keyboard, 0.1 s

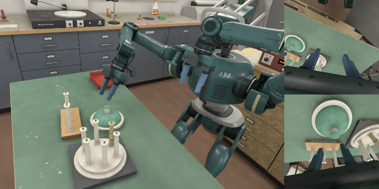R -123 461 747, -37 86 -34, 68 -1 -73, 46. L 200 333 648, -18 98 -12, 65 3 -76, 62. Base. Camera 595, 4 51 86, 100 -8 0

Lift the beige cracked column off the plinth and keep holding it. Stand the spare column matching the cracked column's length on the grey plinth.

R> a21 r4 w3 e1 x8 L> a19 f10 s7 k2 e1 j3 x24
